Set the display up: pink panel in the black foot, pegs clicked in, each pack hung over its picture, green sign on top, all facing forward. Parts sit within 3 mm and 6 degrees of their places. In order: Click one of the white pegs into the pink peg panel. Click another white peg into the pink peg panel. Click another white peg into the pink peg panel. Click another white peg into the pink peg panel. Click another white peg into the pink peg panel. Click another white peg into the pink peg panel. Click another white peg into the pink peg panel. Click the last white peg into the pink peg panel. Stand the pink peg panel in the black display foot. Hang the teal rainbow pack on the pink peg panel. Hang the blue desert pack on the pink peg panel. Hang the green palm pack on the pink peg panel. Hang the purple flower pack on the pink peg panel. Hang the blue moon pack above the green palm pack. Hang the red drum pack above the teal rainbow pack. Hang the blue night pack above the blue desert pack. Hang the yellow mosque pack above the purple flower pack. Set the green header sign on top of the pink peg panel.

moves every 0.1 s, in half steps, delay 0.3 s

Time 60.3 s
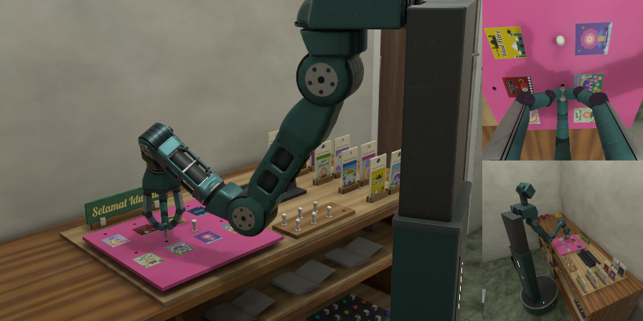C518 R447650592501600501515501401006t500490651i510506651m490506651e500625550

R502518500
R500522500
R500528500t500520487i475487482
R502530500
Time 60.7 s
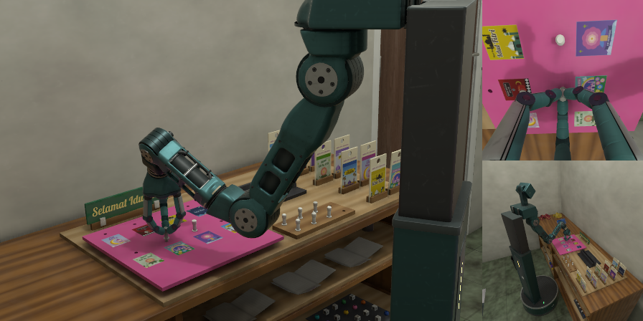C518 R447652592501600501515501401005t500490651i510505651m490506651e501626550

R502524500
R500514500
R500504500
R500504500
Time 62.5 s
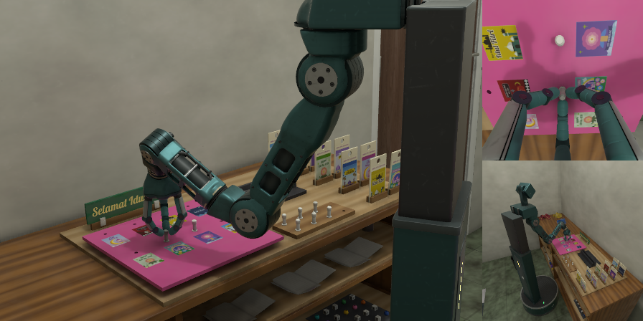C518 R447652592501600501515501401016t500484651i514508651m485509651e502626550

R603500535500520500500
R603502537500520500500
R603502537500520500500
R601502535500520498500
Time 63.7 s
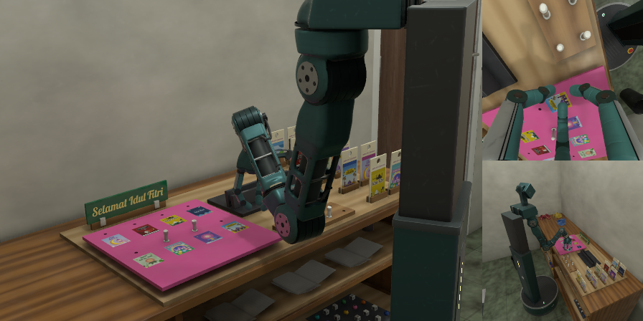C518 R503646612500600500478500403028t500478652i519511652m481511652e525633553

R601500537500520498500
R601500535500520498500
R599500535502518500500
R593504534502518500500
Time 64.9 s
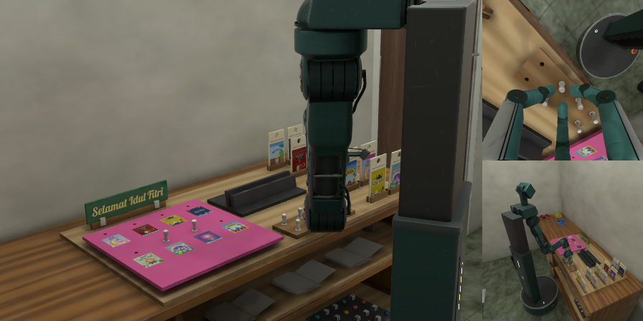C518 R552650628500600500448500415028t500478652i519511652m481511652e540632561

R500512500t500505500i496498500m504498500
R500524500m508495500
R500530500t500505500i496498500m504498500
R500526500t500505500i496498500m504498500
R498516498t500504500i496498500m503498500
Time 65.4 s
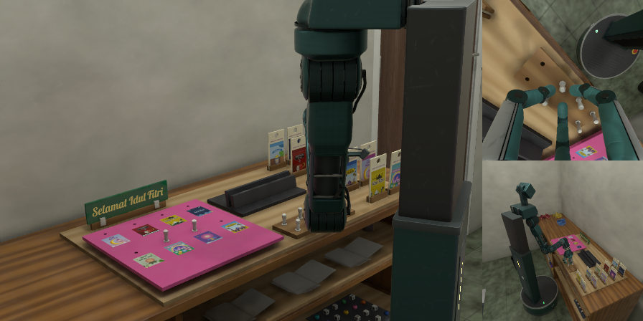C518 R552650629500600500448500415027t500478652i519511652m481511652e540632560

R500508500t500501499i498499499m502499499
R500504500t500504498i494496497m507496497
Rt500501500i499499500m501499500
Rt500504499i496498498m504498498
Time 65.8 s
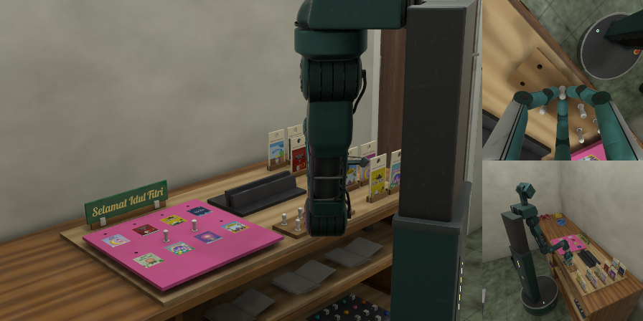C518 R552656629500600500448500415013t500486652i514508652m487507652e540633557

Rt500506497i493496496m507496496
Rt500505497
Rt500505498i493496497
hold
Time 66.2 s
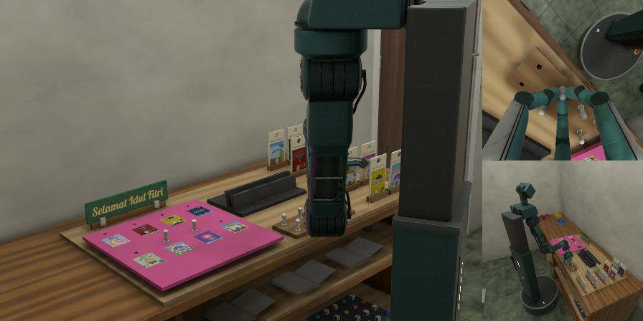C518 R552657629500600500448500415010t500487652i512507652m489506652e540633557

hold
R500490500t500510495i487492492m513492492
R498476500t500518489i478487484m522487484
R488450500t500521487i474485480m526485480
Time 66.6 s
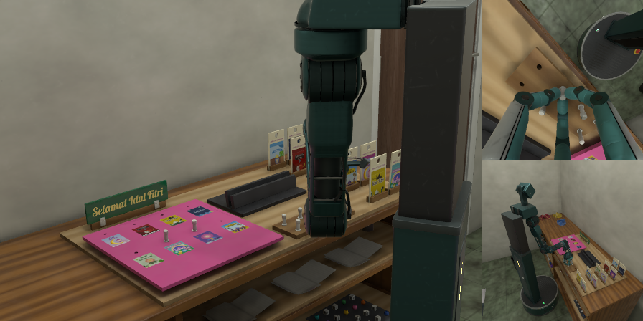C518 R552657629500600500448500415008t500488652i511506651m490506651e540633557

R474432503500496500500
R440448504500492500500m525486481
R408476504500488500500
R390494503498486500500
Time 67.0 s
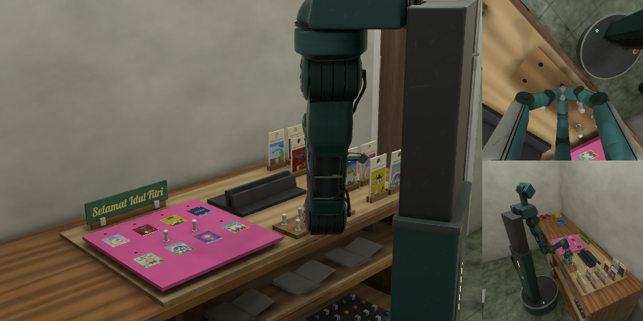C518 R551651629500600500448500415006t500489651i510506651m491505651e540632560

R388500503498484500500
R388500505500484500500
R388500505500486502500
R390500505500486502500
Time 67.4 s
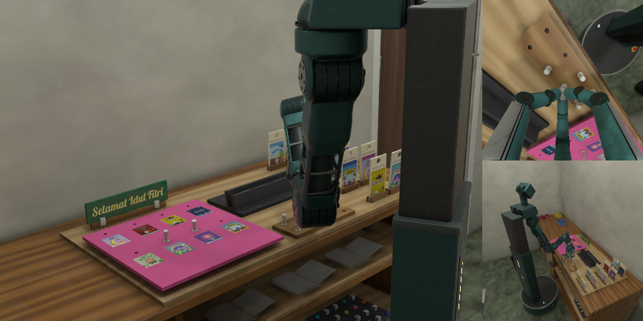C518 R534644630500600500455500411006t500489651i510506651m491505651e533630565

R390500505500486500500
R388500505500486500500
R388500505500486502500
R390500505500484502500
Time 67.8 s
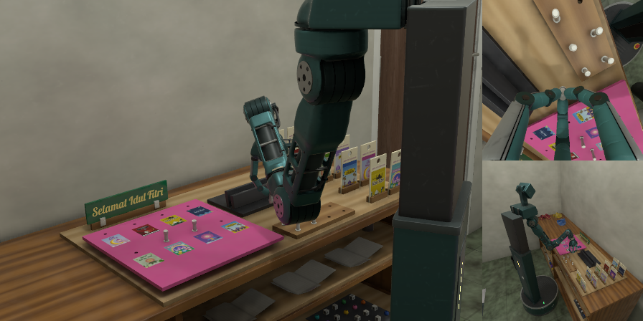C518 R510644631500600500465500406006t500489651i510506651m491505651e524628567

R390500505500484502500
R390500505500486502500
R390500505500486502500
R388498505502484502500
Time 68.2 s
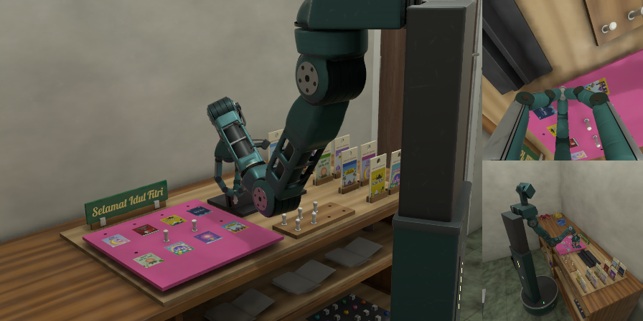C518 R489644632501600500474500403006t500489651i510506651m491505651e513623570

R388498503502484502500
R392500503500486502500
R398502505500488502500
R422508504502490502500
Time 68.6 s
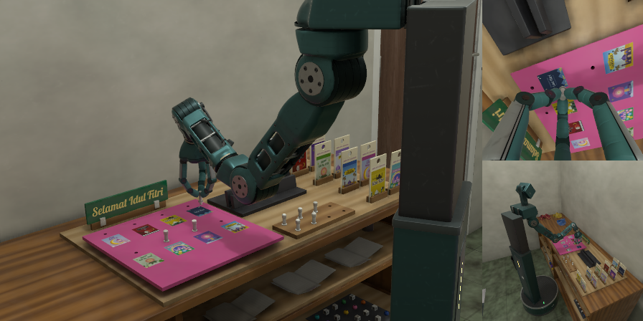C518 R463644634500600500486500401006t500489651i510506651m491505651e500616573

R450516501502492500500
R476512501
hold
R500500502500500502500
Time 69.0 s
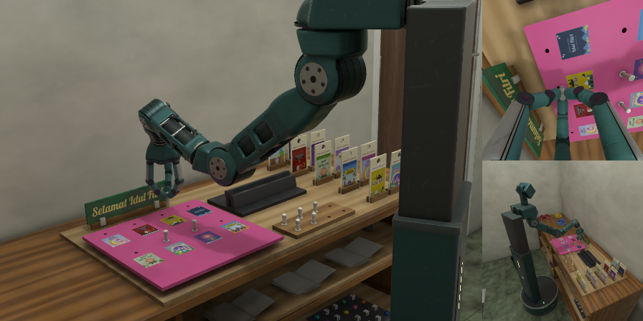C518 R442645634500600500496500400006t500489651i510506651m491505651e489606575

hold
hold
R500508500502500498500
R500516500502500496500
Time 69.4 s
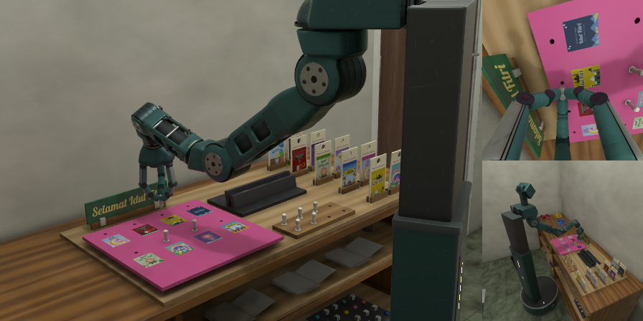C518 R438647635500600500497500400006t500489651i510506651m491505651e487604575

R498518500500500496500
R498514502
R500510502
R502510500
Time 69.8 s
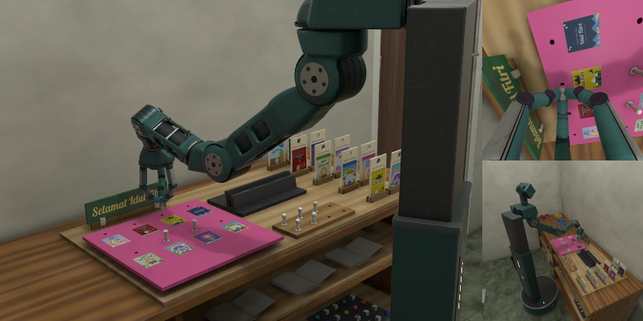C518 R439649635502600500498501400006t500489651i510506651m491505651e487604575

R502514500
R500518500
R500522500
R500530498
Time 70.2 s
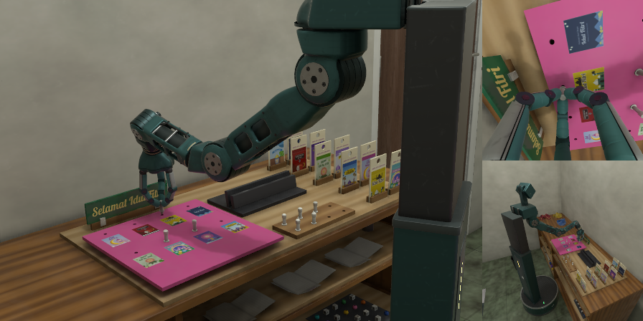C518 R438651635502600500497500400006t500489651i510506651m491505651e487604575

R502534498
R502534498i475486482m524487483
R502516500m525486482
R502506500
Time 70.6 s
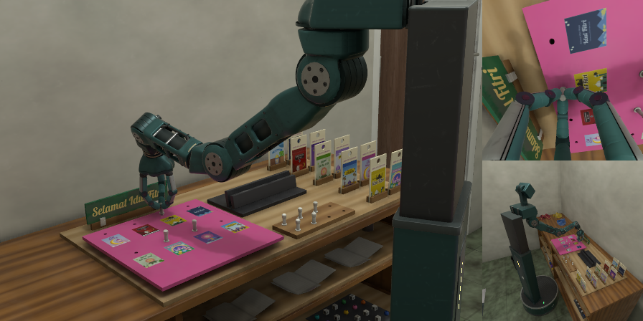C518 R438653635502600501497501400005t500489651i510506650m491505650e487604575

R500504500
hold
hold
R502502498t500515492i480489487m519489487
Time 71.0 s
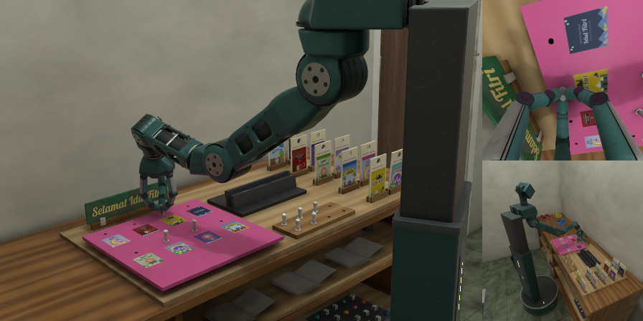C518 R438654635502600501498501400005t500489650i510506651m491505650e487604575

R502500500t500505497i493496496m507496496
R500500500t500499500i501500500m499500500
R500498500
R500496500t500499500i501501500m499501500
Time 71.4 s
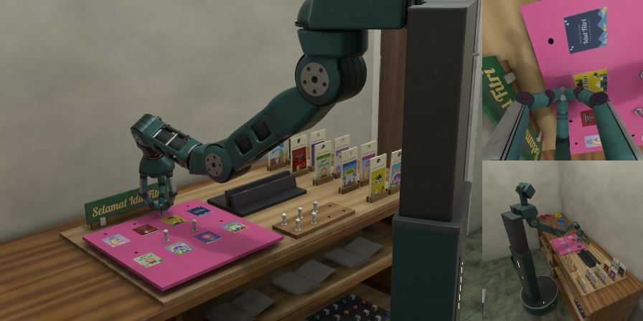C518 R438654635502600501498501400006t500489651i510506651m491505651e487604575

R502488500t500498500i502501500m499501500
R514464500500502500500t500494500i505503500m495503500
R532446501500504500500t500492500i506503500m492504500
R564460502500508500500t500494501i505503501m493504501
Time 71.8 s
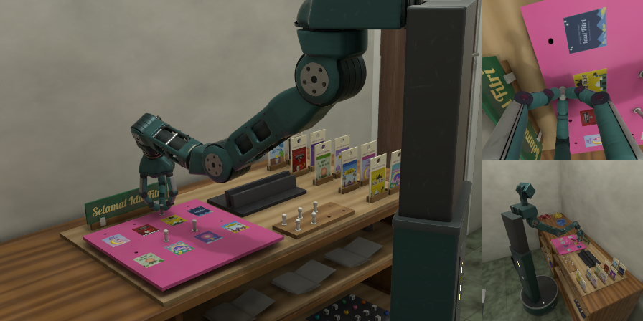C518 R438653635502600500497500400010t500487651i512507651m489506651e487604575

R590486504500510500500t500496501i504502501
R604500505500512500500
R604502505500512500500
R602504503500512500500
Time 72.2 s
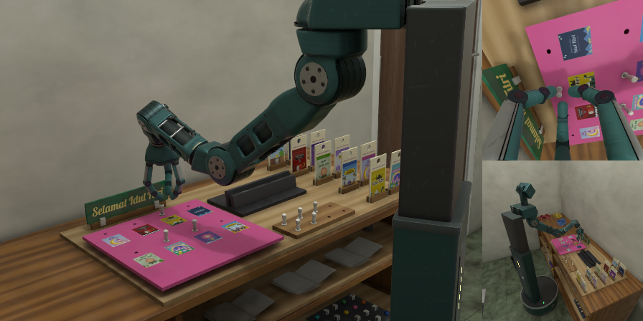C518 R445645635502600501494501400024t500479651i517510651m482510651e490607575

R602504503498512500500
R604502503498514500500
R604502505500514498500
R602502505500512498500
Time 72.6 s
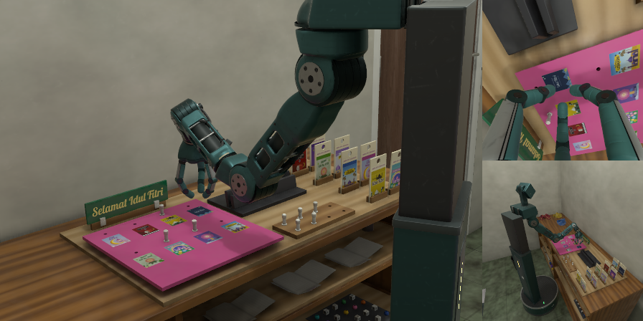C518 R467645636501600501486501401028t500477652i519511652m481511652e503617573

R602502505500512500500
R604502503500512500500
R604502503500512500500
R602502505498512500500
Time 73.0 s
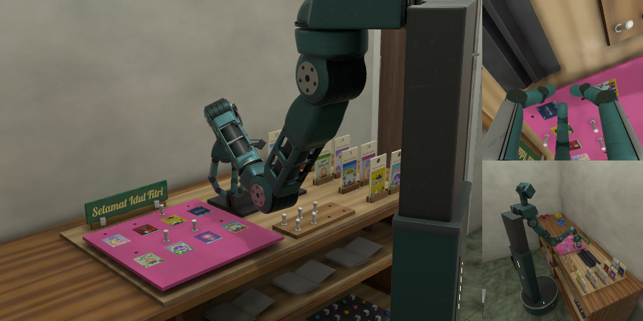C518 R487646636501600500477501403028t500477652i519511652m481511652e514623572

R602502505498512500500
R602500505500512500500
R602502503500512500500
R600502503500512498500
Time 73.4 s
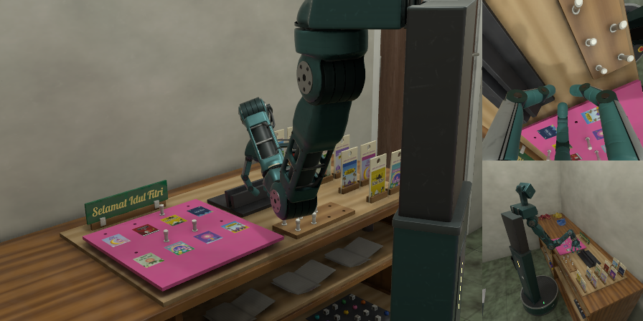C518 R512646637500600500468500405028t500477652i519511652m481511652e525627570

R594502504500512498500
R568514502500508500500
R540526501500504500500
R516520502
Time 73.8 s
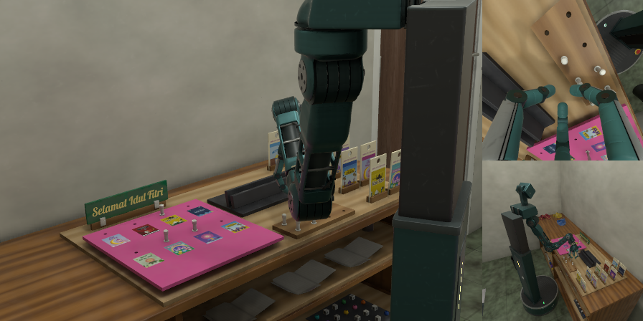C518 R533646638500600500459500409028t500477652i519511652m481511652e534628569

hold
hold
hold
R500512500t500505500i496498500m504498500
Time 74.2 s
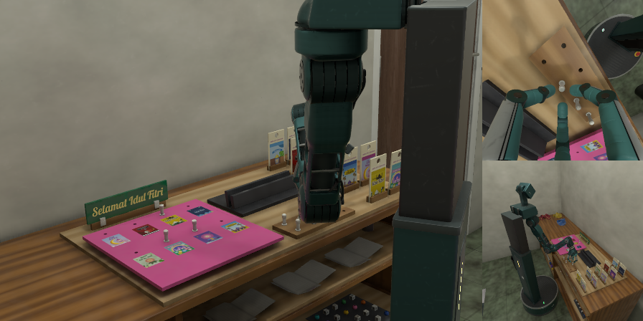C518 R544650638500600499456499410028t500477652i519511652m481511652e538629568

R500526498t500508500i494497500m506497500
R500530498t500503499i496497499m504498499
R498524500t500501500i499499500m501500500
R500516500t500504500i496498500m504498500
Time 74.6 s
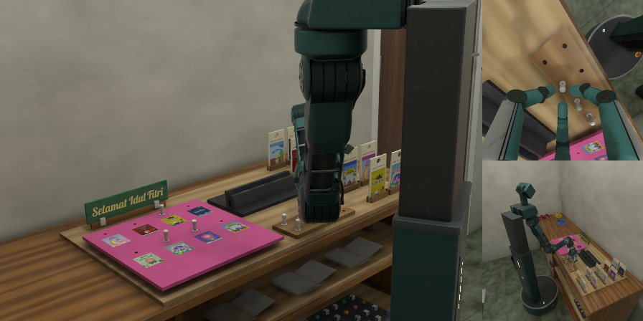C518 R544651638500600500456500410027t500478652i519511652m481511652e538629567

R500510500t500503501i497498501m503498501
Rt500504500m504498500
Rt500503499i496498498m504498498
Rt500501500i499499500m501499500
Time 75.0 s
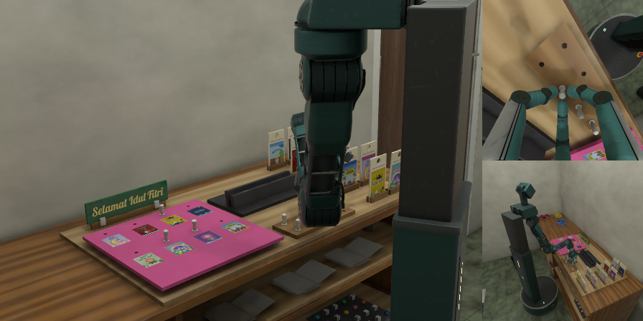C518 R544656638500600500456500410017t500483652i515508652m485509652e538630565

Rt500503499i496498498m504498498
Rt500506497i492495496m508496496
hold
hold
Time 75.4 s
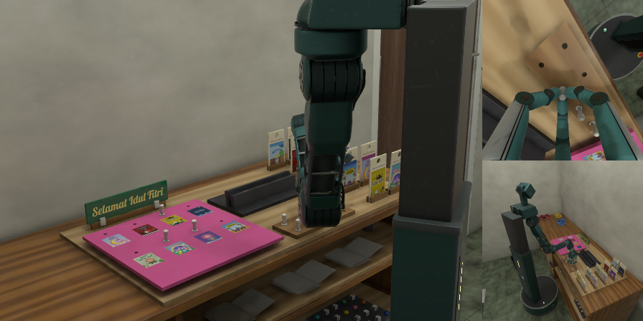C518 R544657638500600500456500410010t500487652i511507652m489507652e538630564

R500490500t500511495i486492492m514492492
R496478498t500518490i477487484m523487484
R480460497500498500500t500521487i474485480m526485480
R456452493500496500500i474485479
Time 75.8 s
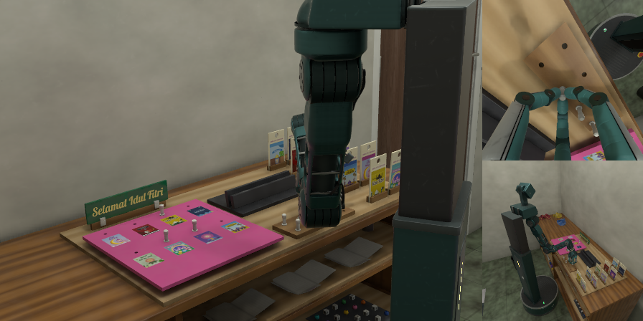C518 R544657638500600500456500410008t500488652i511506652m489506652e538630564

R426464490500492500500
R406486484500488500500i474485480
R396496483500486500500
R394498483500486500500
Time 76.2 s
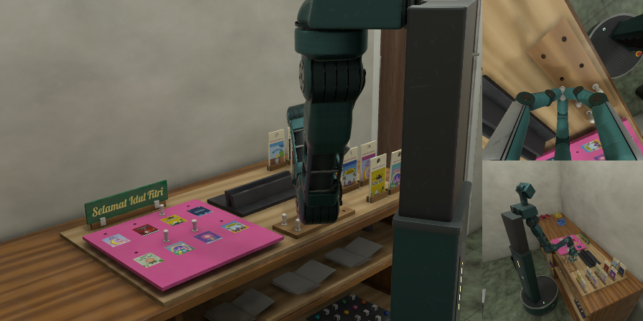C518 R539649637500600500457500410006t500489651i510506651m490505651e536629567

R394498485500488500500
R396498485498488502500
R396498485498486502500
R396496483500486500500
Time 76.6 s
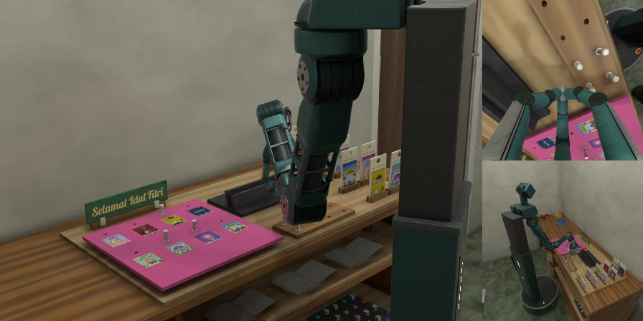C518 R518647634500600500466500406006t500489651i510506651m490506651e528629567

R396496483500488500500
R396498483500488502500
R396498485500486502500
R396496485500486502500
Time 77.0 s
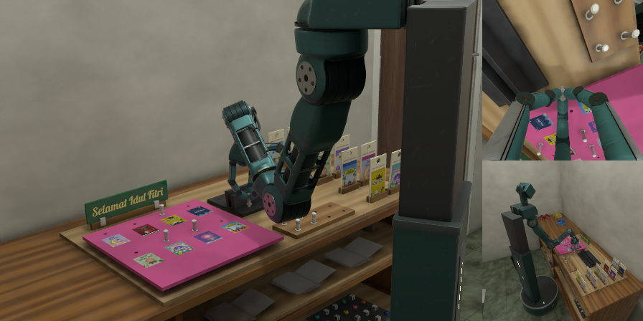C518 R495647631501600500475500403006t500489651i510506651m490506651e518627567

R396496485500488500500
R394496483500488500500
R394496483500486502500
R396498483500486502500
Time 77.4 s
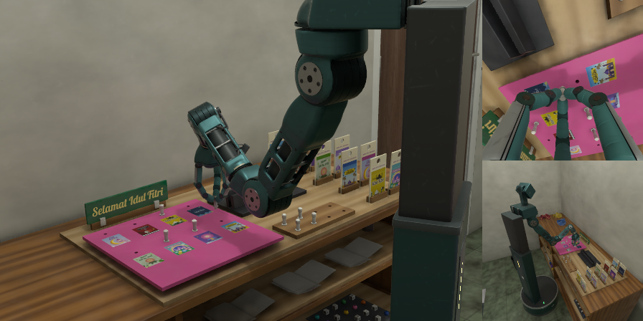C518 R473646628500600500484500401006t500489651i510506651m490506651e507622568

R398498485500488502500
R396496485500488502500
R398496485500486502500
R404498485502488500500
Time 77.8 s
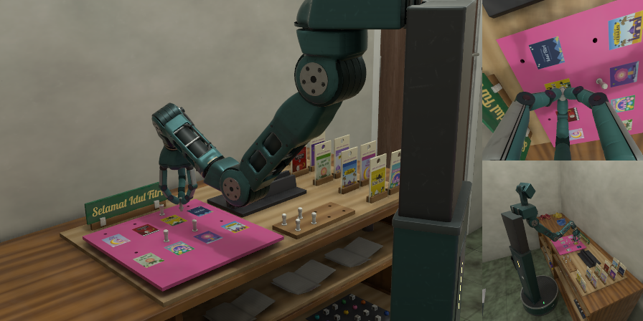C518 R450646625501600500494500400006t500489651i510506651m490506651e495615569

R426504488502492500500
R452512491500494502500
R478510497
hold
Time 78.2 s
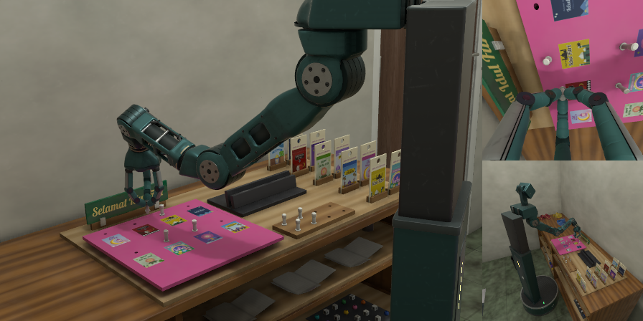C518 R429645622501600500503500400006t500489651i510506651m490506651e482604569

hold
hold
R500510500500500498500
R500518500
